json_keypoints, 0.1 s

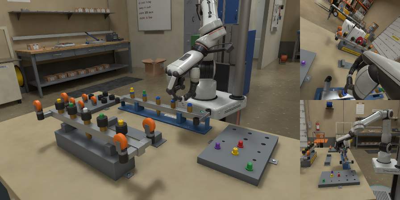R 535 275 122, 7 -1 -100, 97 -22 7, 0, tips 25 51 154, 26 79 156, 9 64 89, -14 60 80, -31 59 72. Base. Camera 1085 815 402, -56 -76 -33, -79 61 -5
{"arm": {"points": [526.5, 276.3, 241.4, 525.4, 277.0, 121.0, 544.8, 272.6, 122.5], "thumb": [24.6, 50.7, 153.9], "index": [26.0, 79.2, 155.9], "middle": [9.5, 64.0, 89.1], "ring": [-14.1, 59.9, 79.6], "little": [-30.9, 59.4, 72.4]}, "base": [0.0, 0.0, 0.000]}

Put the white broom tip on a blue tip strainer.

{"arm": {"points": [525.3, 225.1, 243.7, 523.1, 224.8, 123.3, 542.6, 220.5, 124.7], "thumb": [25.3, 57.9, 150.3], "index": [27.0, 72.2, 152.3], "middle": [9.5, 64.0, 89.0], "ring": [-14.3, 60.2, 79.1], "little": [-30.3, 59.3, 72.4]}, "base": [-0.1, -0.2, 0.000]}
